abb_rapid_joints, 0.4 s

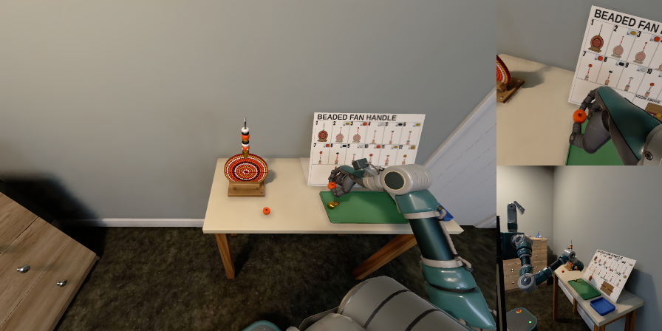R joints -29 41 57 120 65 -78 28, 359 -470 91, 23 35 -91, 84 -54 0, 12, tips 17 28 107, 18 64 108, 7 45 63, -10 43 55, -22 42 50. Torso joints 526. Base. Head -25 42. Camera 126 -40 555, 67 -31 -67, -42 -91 0
MoveAbsJ [-28.6,41.3,56.6,119.5,64.8,-78.0,27.9], vmax, fine, tool0;
g_MoveTo 11.7;
Set_thumb [17.3,27.7,106.8];
Set_index [17.5,64.2,108.1];
Set_middle [6.5,44.6,63.2];
Set_ring [-10.0,43.2,55.4];
Set_little [-22.0,42.1,50.5];
Set_torso [526.2];
Set_base [0.0,0.0,0.0];
Set_head [-25.0,42.0];

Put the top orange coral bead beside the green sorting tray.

MoveAbsJ [-32.1,34.4,59.6,110.8,66.5,-72.5,13.4], vmax, fine, tool0;
g_MoveTo 0.0;
Set_thumb [17.2,31.9,104.6];
Set_index [18.7,57.2,105.4];
Set_middle [6.6,44.2,63.6];
Set_ring [-10.3,42.6,55.7];
Set_little [-21.4,41.7,50.8];
Set_head [-24.9,42.0];
